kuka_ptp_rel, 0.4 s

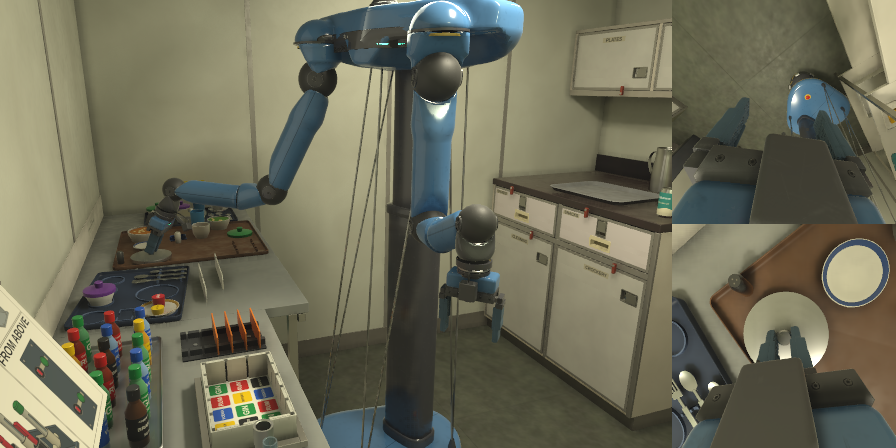R joints 48 19 77 1 -70 -1, 459 -639 922, 30 -32 -90, -73 -68 0, 21. L joints 55 -9 121 0 -113 -35, 246 453 960, 0 0 -100, 34 -94 0, 94. Torso joints 795. Base. Camera 1083 988 1445, -64 -72 -26, -75 67 -1

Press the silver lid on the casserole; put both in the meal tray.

R: PTP_REL {A1 4.26, A2 5.42, A3 2.70, A4 -0.14, A5 -8.11, A6 0.33}
R: GRIP(9.7)
L: PTP_REL {A1 -0.09, A2 -0.07, A3 0.12, A4 -0.03, A5 -0.02, A6 0.08}
